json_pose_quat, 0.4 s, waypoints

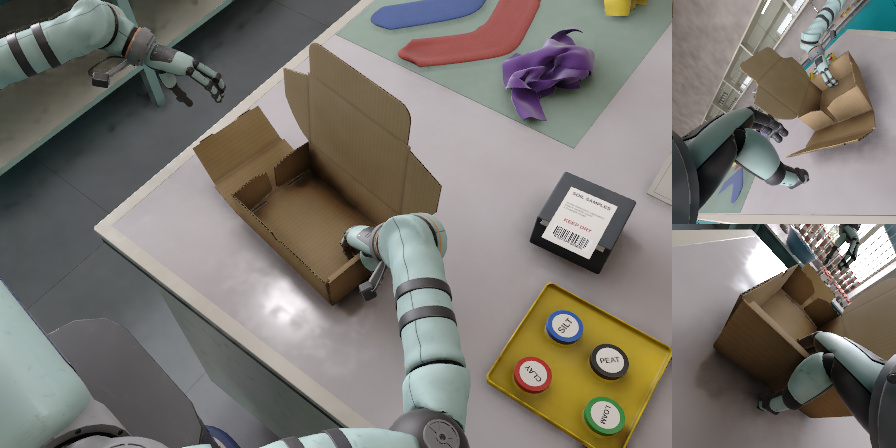R 520 -80 14, 0 1 -100, 15 99 1, 52, tips 13 4 105, 17 66 105, 4 70 105. L 524 308 131, 20 -32 -93, -49 79 -37, 52, tips 13 -7 105, 17 -72 105, 4 -72 105. Base. Camera 140 -480 924, 37 44 -82, 71 -70 -6
{"right": {"position": [0.520, -0.080, 0.014], "rotation": [0.002, -0.076, -0.997, -0.007], "gripper": 0.052, "thumb": [0.013, 0.004, 0.105], "index": [0.017, 0.066, 0.105], "middle": [0.004, 0.070, 0.105]}, "left": {"position": [0.524, 0.308, 0.131], "rotation": [0.052, -0.271, 0.944, -0.183], "gripper": 0.052, "thumb": [0.013, -0.007, 0.105], "index": [0.017, -0.072, 0.105], "middle": [0.004, -0.072, 0.105]}, "base": [0.000, 0.000, 0.000]}

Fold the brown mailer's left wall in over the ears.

{"right": {"position": [0.520, -0.080, 0.008], "rotation": [0.004, -0.076, -0.997, 0.001], "gripper": 0.054, "thumb": [0.013, 0.004, 0.104], "index": [0.017, 0.070, 0.106], "middle": [0.004, 0.071, 0.106]}, "left": {"position": [0.518, 0.315, 0.060], "rotation": [0.054, -0.280, 0.939, -0.195]}}
